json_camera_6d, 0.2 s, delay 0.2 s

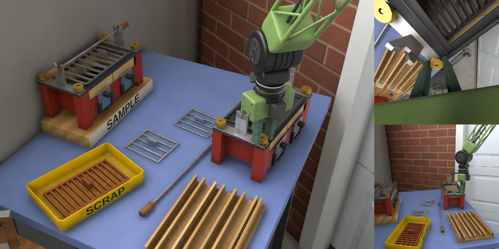R 177 38 1066, -1 80 61, 87 -29 39, 26. Base. Camera 797, 1 -80 -60
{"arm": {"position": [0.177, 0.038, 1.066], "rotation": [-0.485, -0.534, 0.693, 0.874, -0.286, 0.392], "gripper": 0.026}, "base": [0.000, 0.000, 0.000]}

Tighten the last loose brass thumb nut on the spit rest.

{"arm": {"position": [0.177, 0.038, 1.065], "rotation": [-0.499, -0.529, 0.686, 0.867, -0.294, 0.403], "gripper": 0.041}, "base": [0.000, 0.000, 0.000]}
